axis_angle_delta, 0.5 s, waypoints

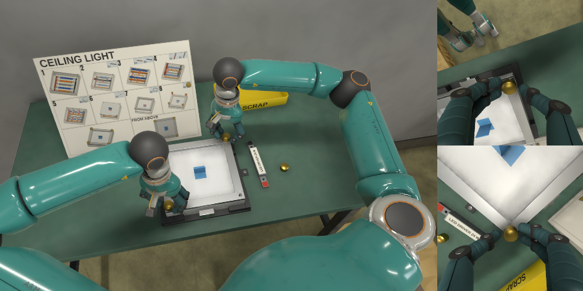R 524 -83 75, 0 -1 -100, 84 54 -1, 29, tips 0 -24 145, 12 21 146, -12 23 147. L 388 144 75, 0 -1 -100, 57 82 -1, 29, tips 0 23 146, 12 -23 146, -12 -22 147. Base. Camera 65 158 738, 53 -25 -81, -41 -91 1

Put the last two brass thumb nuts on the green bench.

right position: 0.0 0.1 0.0; rotation: 0.00 -0.02 -1.00 63.3; gripper: 3.1; thumb: 0.0 -0.1 0.0; index: 0.0 0.1 0.0; middle: 0.0 0.1 0.0
left position: 0.1 -0.1 -0.1; rotation: 0.01 -0.01 -1.00 63.2; gripper: 3.1; thumb: 0.0 0.1 0.0; index: 0.0 -0.1 0.0; middle: 0.0 -0.1 0.0
base: 0.0 0.0 0.0
